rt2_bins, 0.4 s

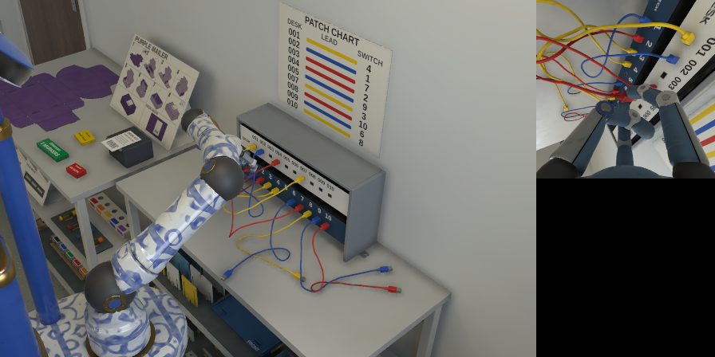R 576 287 211, 60 -1 -80, 80 -2 60, 19, tips 0 27 100, 12 3 144, -12 4 144. Base. Camera -183 -1025 1291, 43 68 -59, 85 -53 0

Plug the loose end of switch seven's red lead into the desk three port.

0 170 155 119 128 127 153 247 128 128 128 128 128 128 128 128 128 128 128 128
